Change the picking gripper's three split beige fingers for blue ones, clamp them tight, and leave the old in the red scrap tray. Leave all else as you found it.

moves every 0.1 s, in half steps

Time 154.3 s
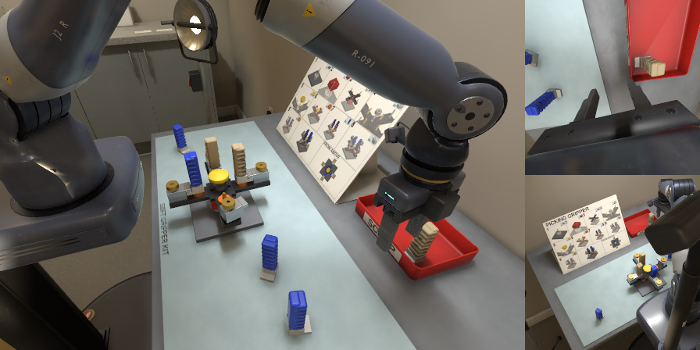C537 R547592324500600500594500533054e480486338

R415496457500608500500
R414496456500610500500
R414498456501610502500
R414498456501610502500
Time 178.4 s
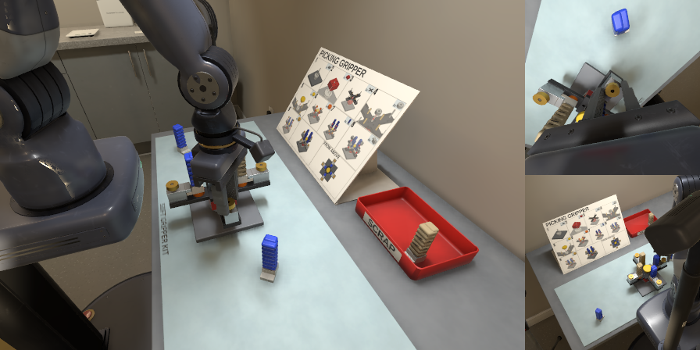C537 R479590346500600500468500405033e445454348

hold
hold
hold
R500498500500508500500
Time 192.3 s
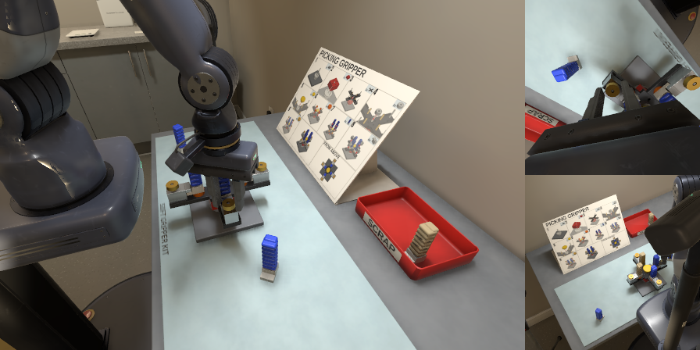C537 R479590346500600500401500516034e445454348

R500500500500392500500
R499500498499392498500
R499500498499390498500
R500500500498390501500
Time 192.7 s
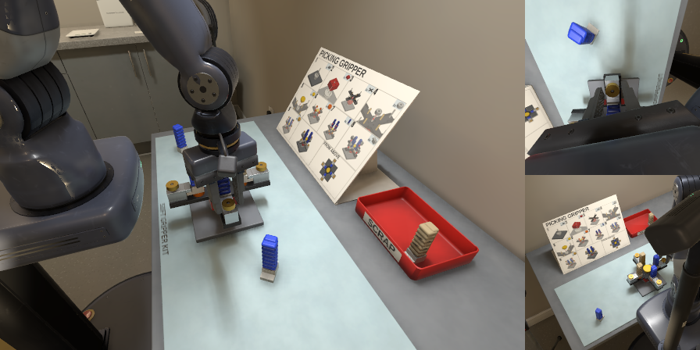C537 R479590346500600500421500439034e445454348

R500500500498392501500
R500498500500400500500
R499498498502436499500
hold
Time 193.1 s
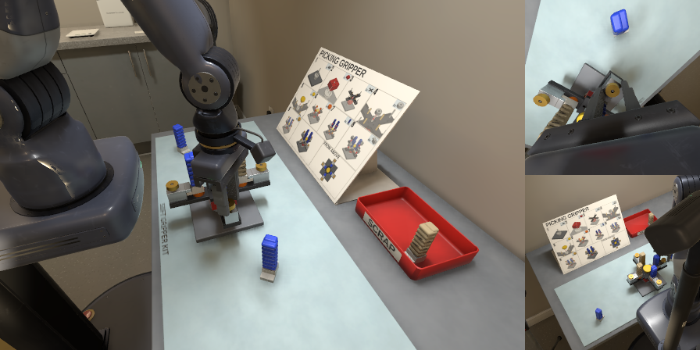C537 R479590346500600500467500406034e445454348

hold
R498500501499500498466
hold
hold
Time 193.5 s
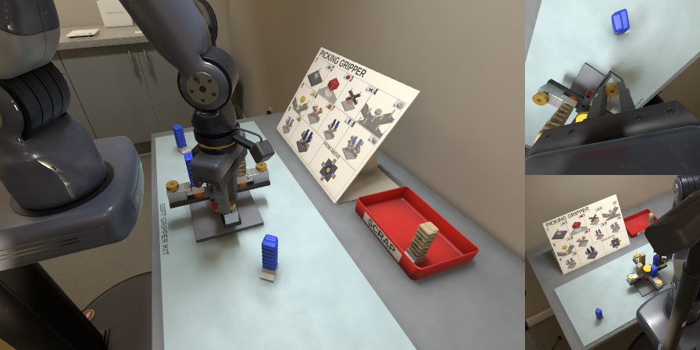C537 R479590346500600500468500405023e445454348

hold
R500500500500508500500
R500500500501546502500
R500500500501588502500
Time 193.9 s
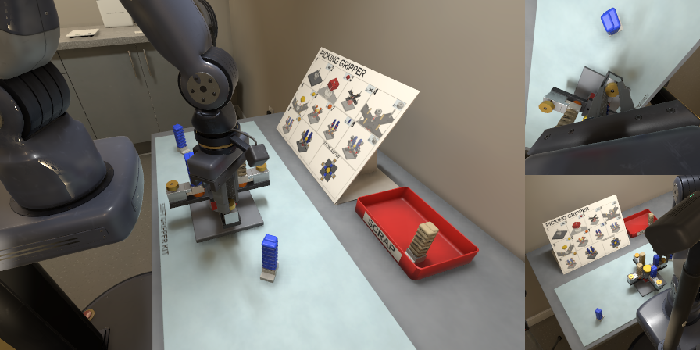C537 R479590346500600500447500415022e445454348

R500500500500606500500
R500500500500608500500
R500500500500610500500
R500500500502608499500
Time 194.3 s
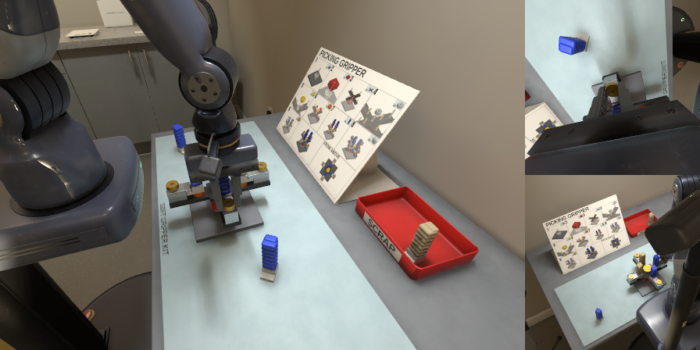C537 R479590346500600500402500481022e445454349

R500500500502610499500
R500500500502610499500
R500500500502608499500
R500500500502608499500
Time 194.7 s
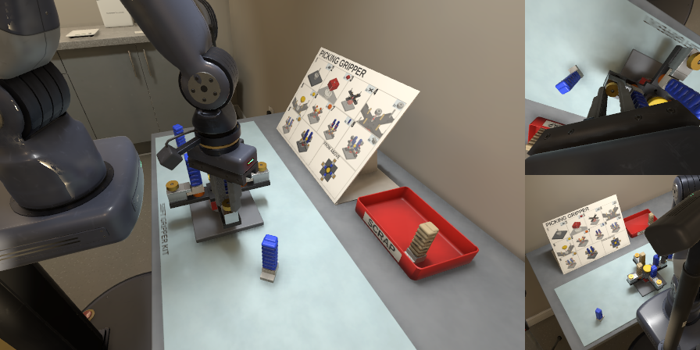C537 R479591346500600500419500559022e445454349

R500500500502608499500
R500500500503610501500
R500500500503610501500
R500500500502608499500
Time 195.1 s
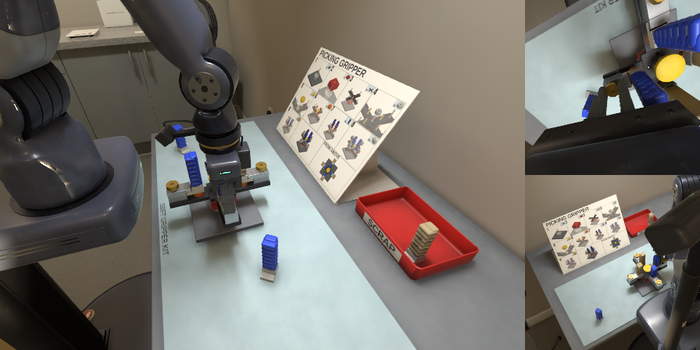C537 R479591346500600500489500599022e445454349

R500500500502608499500
R500500500502610499500
R500500500502610499500
R500500500502608499500
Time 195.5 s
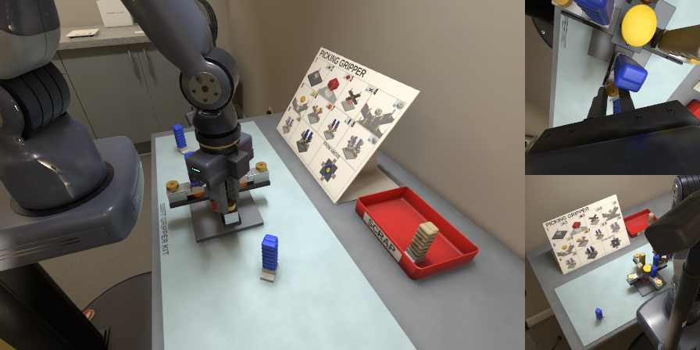C537 R479591346500600499565501576022e446454349

R500500500502608499500
R500500500502608499500
R500500500502610499500
R500500500502608499500
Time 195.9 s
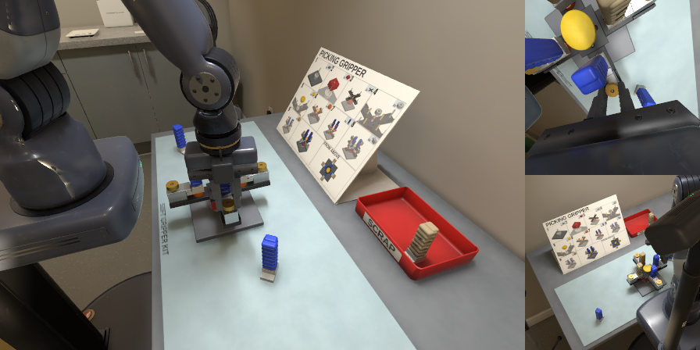C537 R479591346499600500599501514022e446454349

R500500500502608499500
R500500500502610499500
R500500500502610499500
R500500500500608500500
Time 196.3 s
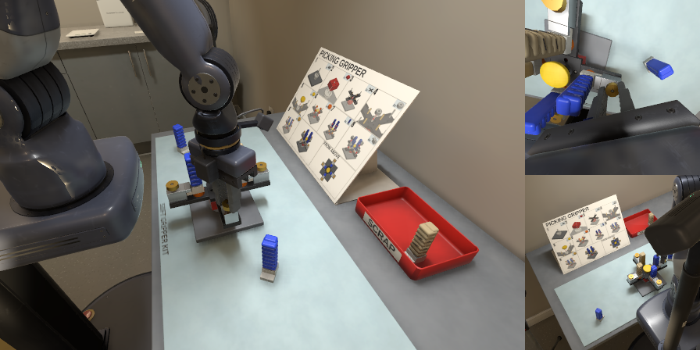C537 R479591346500600500571500430022e446454348

R500500500500608500500
R500500500500602500500
R500500500500564500500
R500500500500524500500
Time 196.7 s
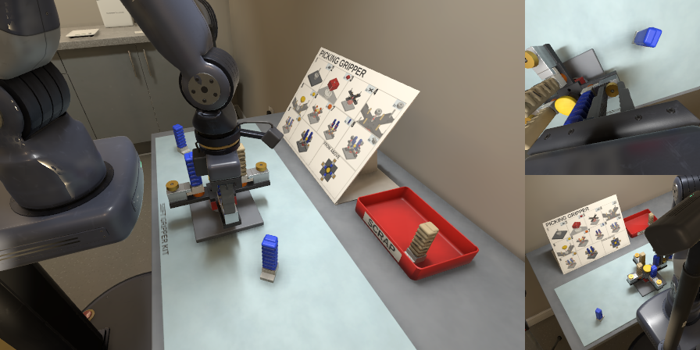C537 R479591346500600500520500402022e446454348

hold
hold
R500500500500500500511
hold
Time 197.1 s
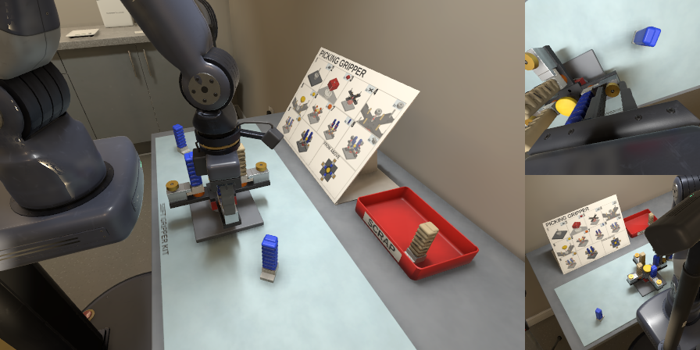C537 R479591346500600500519500402032e446454348

hold
R499498498
R499498498500492500500
R499500498500456500500
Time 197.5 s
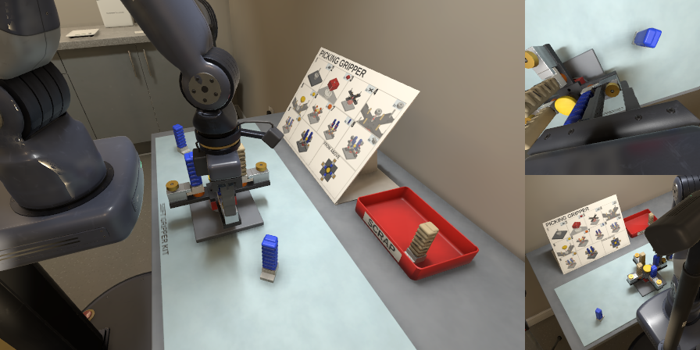C537 R479591346500600500526500403033e446454348

R500500500500418500500
R500500500500400500500
R498500501500396500500
R497500499500396500500
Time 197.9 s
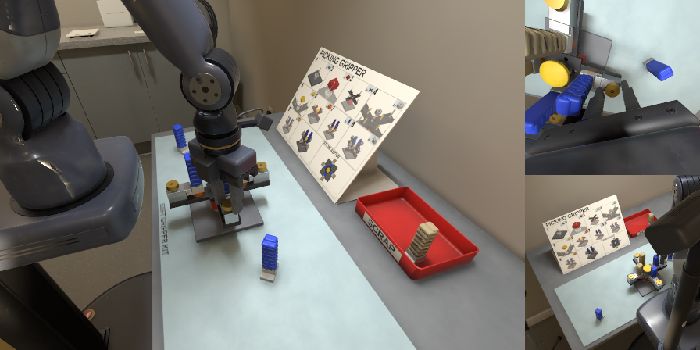C537 R479591346500600500579500439033e446454348

R499498498500398500500
R500498500500396500500
R500500500500396500500
R500500500500398500500
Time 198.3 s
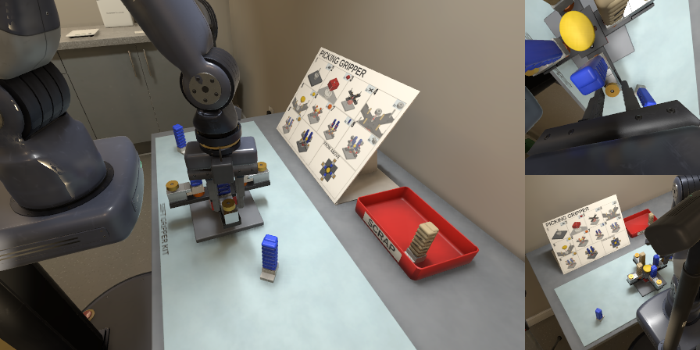C537 R479591346500600500597500522033e446454349

R499500498500396500500
R499500498500396500500
R498500501500396500500
R498498501500396500500
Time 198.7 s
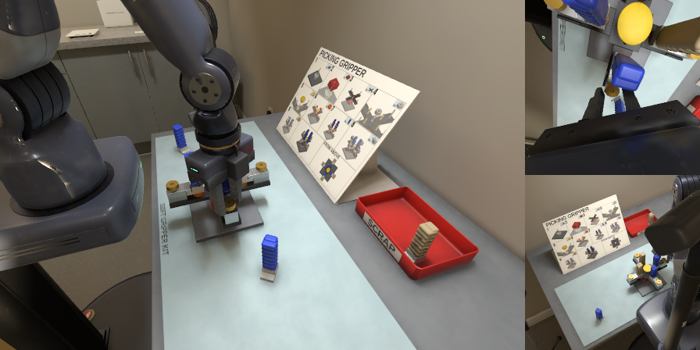C537 R479591346500600500553500585033e446454348

R500498500500396500500
R499500498500396500500
R499500498500396500500
R500500500500398500500
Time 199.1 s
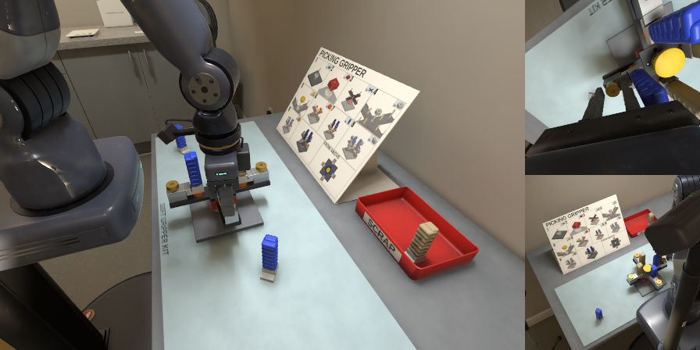C537 R479591346500600500478500598033e446454348

R500500500499396498500
R500500500499394498500
R499498498500396500500
R499498498500396500500
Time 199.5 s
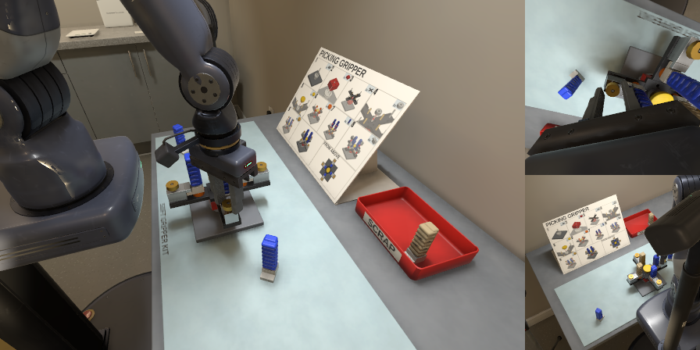C537 R479591346500600500415500553033e446454348

R500500500500398500500
R498500501500396500500
R500500500499402498500
R499500498499440498500
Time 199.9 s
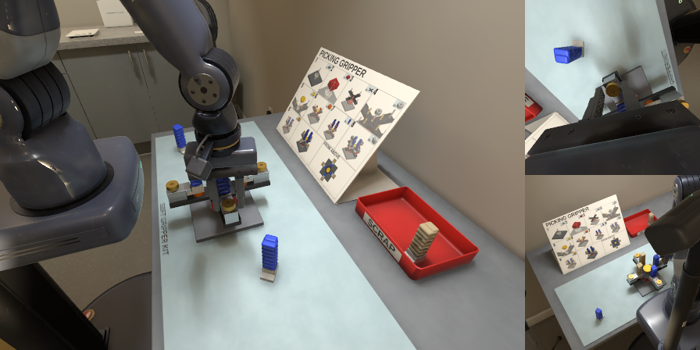C537 R479591346500600501401500490033e446454348

hold
R500498500500496500500
R500498500500500500467
hold
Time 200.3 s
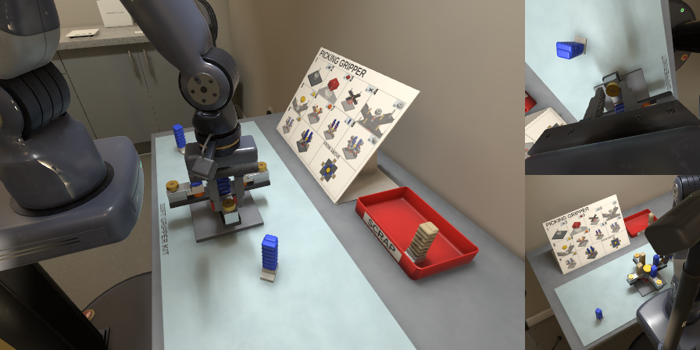C537 R479591346500600500402500480031e445454348

hold
R500500500
R500500500500508500500
R500500500500544500500
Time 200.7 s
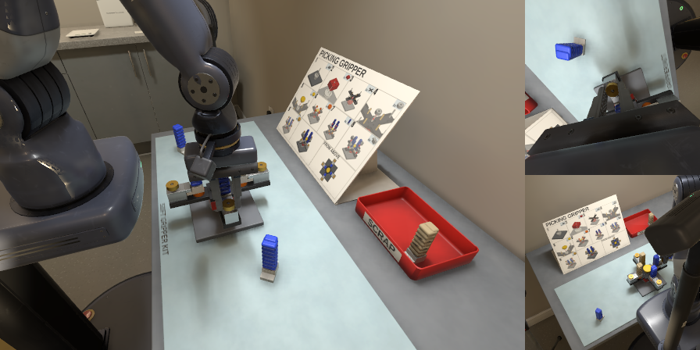C537 R479591346500600500401500487022e445454348

R500500500500582500500
R500500500500600500500
R500500500500604500500
R500500500500604500500
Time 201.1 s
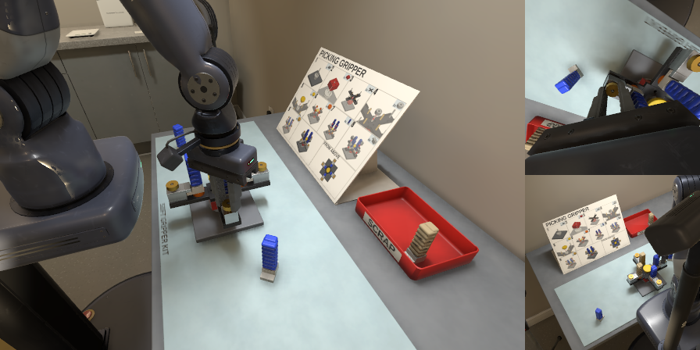C537 R479591346500600500413500549022e445454348

R500500500500604500500
R500500500502604499500
R500500500502604499500
R500500500503604501500
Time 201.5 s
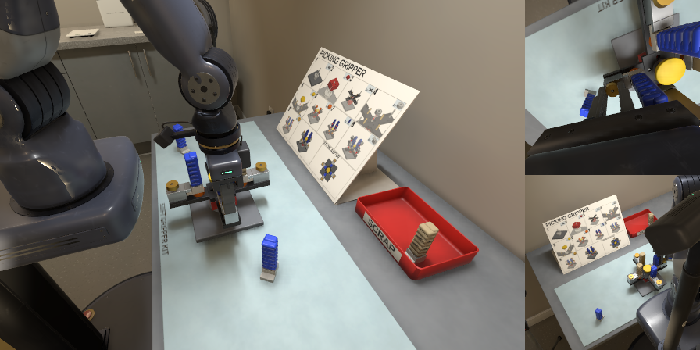C537 R479591346500600500482500598022e445454349

R500500500503604501500
R500500500502604499500
R500500500502602499500
R500500500502604499500
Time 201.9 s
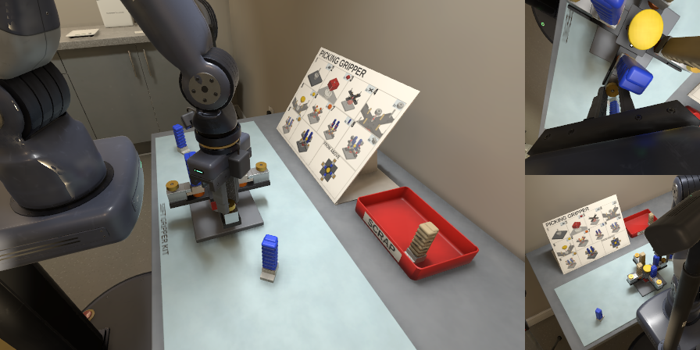C537 R479591346500600500557500582022e446454349

R500500500502606499500
R500500500502606499500
R500500500502600499500
R500500500502576499500
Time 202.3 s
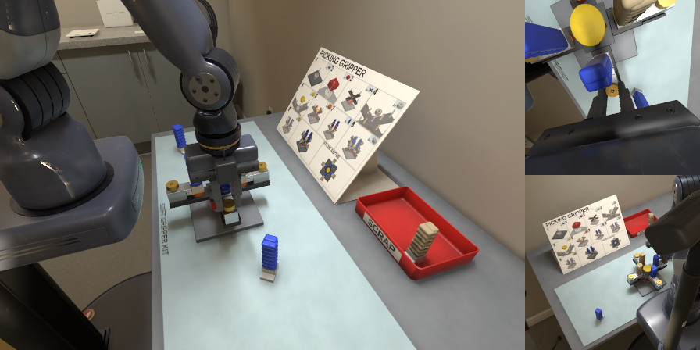C537 R479591346500600500598500522022e446454349

R499500498502550499500
R499500498502540499500
R499500498500536500500
R499500498500528500500
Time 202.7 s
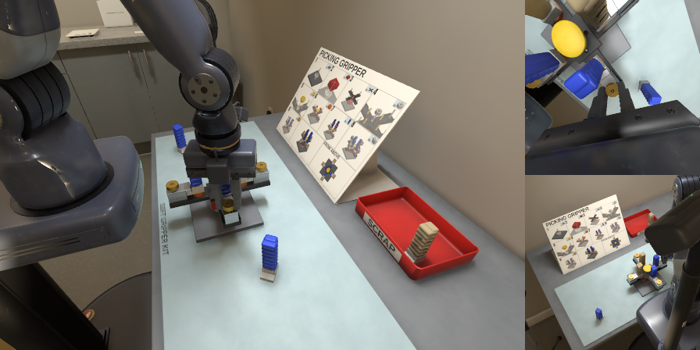C537 R479591346500600501600500496022e446454348

R499500498500518500500
R500500500500514500500
R500500500500514500500
R499500498500496500500
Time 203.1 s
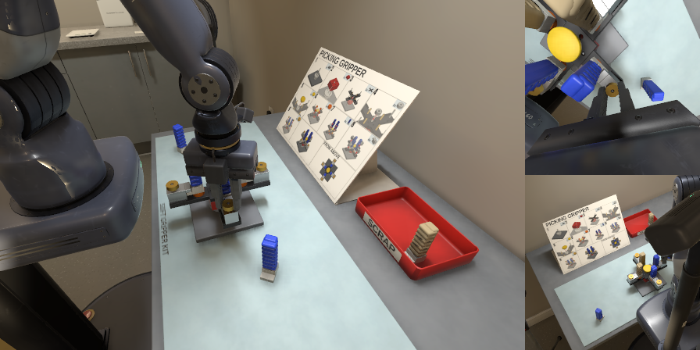C537 R479591346500600501599500486022e446454348

hold
hold
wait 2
R500500500500498500511
hold
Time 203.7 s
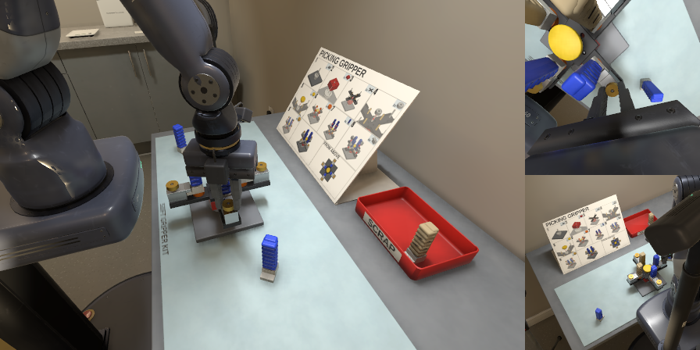C537 R479591346500600501599500488026e446454348

hold
hold
R499488498500504500500
R499466498500514500500
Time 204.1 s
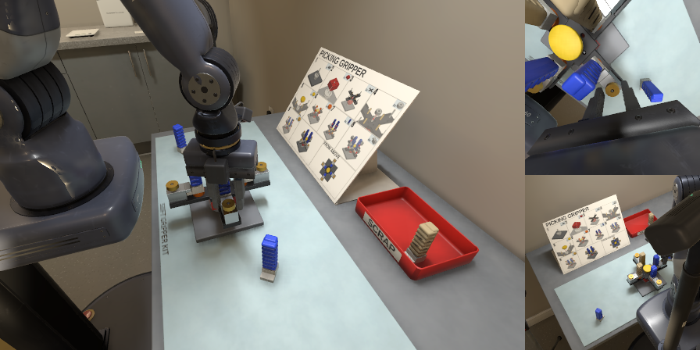C537 R479591346500600501599500489033e445454348

R500440500499528498500
R498418501500540500500
R502416510500544500500
R512438528500544500500
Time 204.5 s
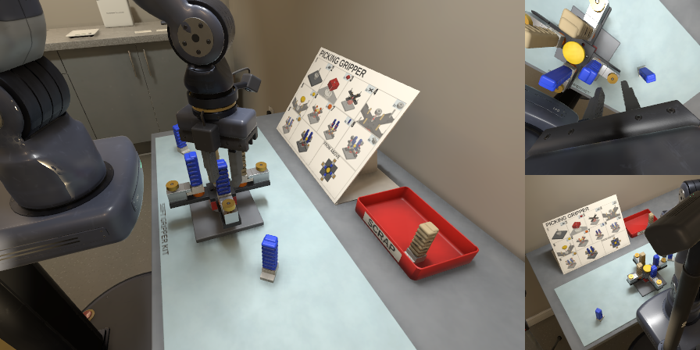C537 R479574347500600500592500462033e428448350

R523464551501544502500
R539486577501548502500
R546500594500550500500
R545504598500550500500
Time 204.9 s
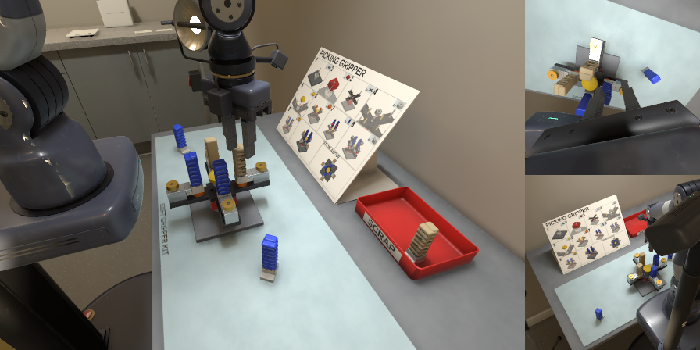C537 R487570362500600499573500432033e430448355

R540504585502544499500
R528502562502532499500
R516502539502520499500
R507500517502510499500
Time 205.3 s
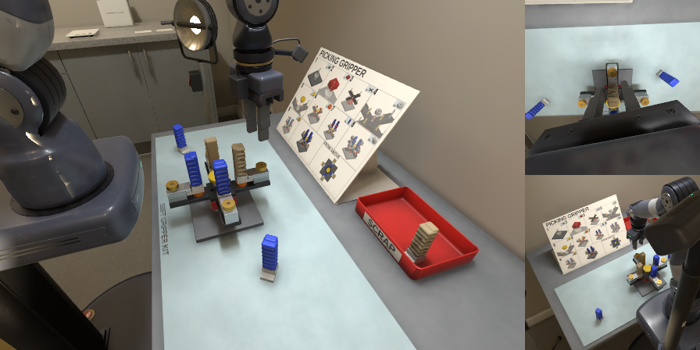C537 R493570377500600499554499416033e436451360

hold
hold
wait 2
R499500498
R499502498
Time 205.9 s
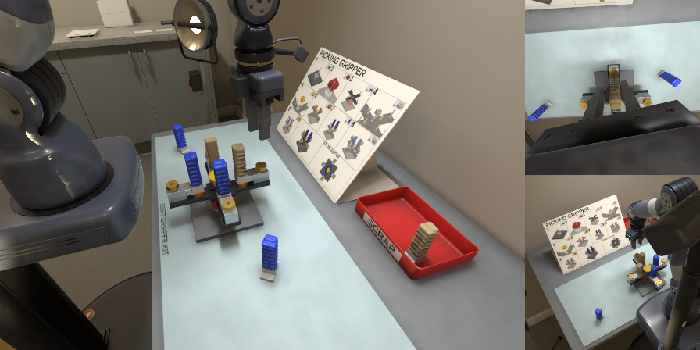C537 R494570377500600500553500415033e437451360

hold
R499500498
hold
hold
R500528496
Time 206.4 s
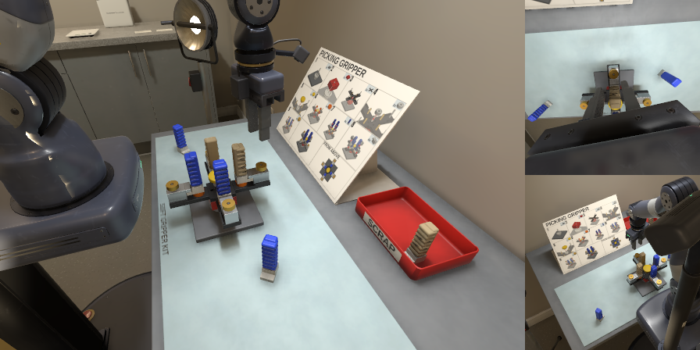C537 R494571377501600500553500415033e437451360

R501558493500502500500
R502574495
R501576497
R500562500
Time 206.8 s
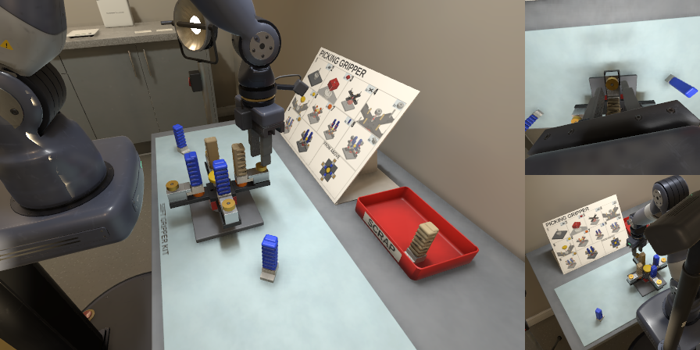C537 R494587376500600500552500415033e448457363

R499542498
R499518498
hold
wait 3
R500500500500502500467
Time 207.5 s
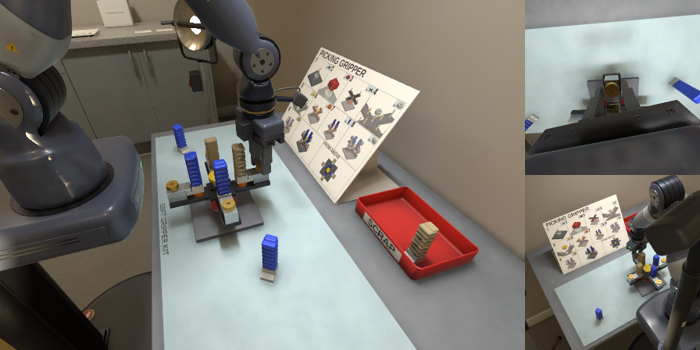C537 R494591376500600500552500415033e452459365

hold
hold
hold
hold
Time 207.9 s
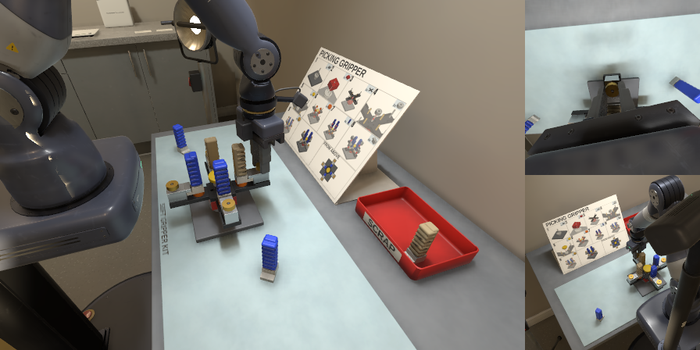C537 R494591376500600500551500414023e453459365

hold
R499498498500474500500
R499498498500430500500
R499498498500402500500
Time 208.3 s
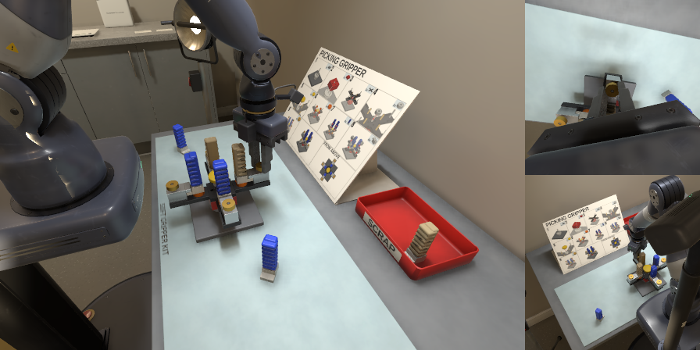C537 R494591376500600500577500436022e453459365

R499498498500394500500
R499498498500390500500
R497498499500390500500
R497498499500392500500
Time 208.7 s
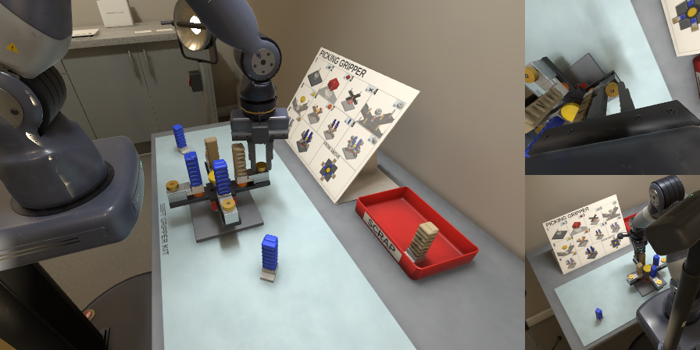C537 R494591376500600500599500513022e453459365

R497498499500392500500
R497498499500392500500
R497498499499392498500
R497498499499392498500
